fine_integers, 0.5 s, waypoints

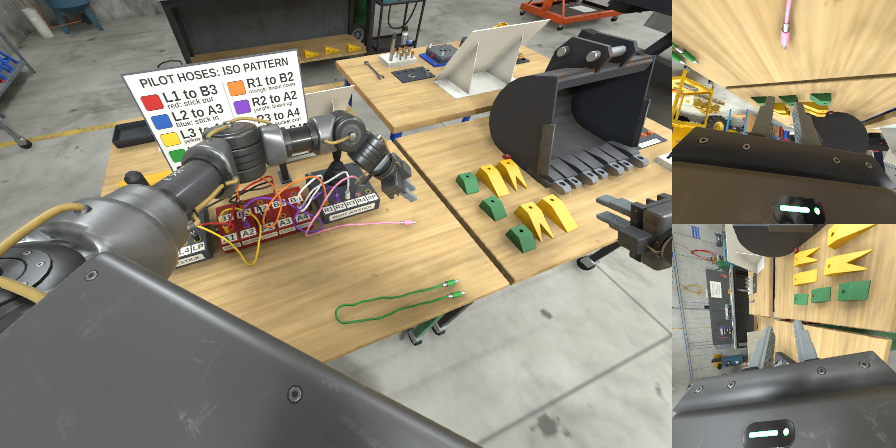R 634 -302 306, 83 35 -44, -20 -56 -81, 27. L 682 58 145, 33 -60 -73, 92 38 11, 26. Base. Head 25 53. Camera 117 31 692, 54 26 -80, 42 -91 0
63442,-30214,30561,-20440,7710,-9900,2729,68242,5798,14486,13944,19883,-4260,2648,0,0,0,4382,9260

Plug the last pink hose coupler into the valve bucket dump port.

63454,-30232,30544,-20438,7709,-9902,2729,68435,4871,4952,12205,20318,-5493,2648,0,4,0,4371,9260
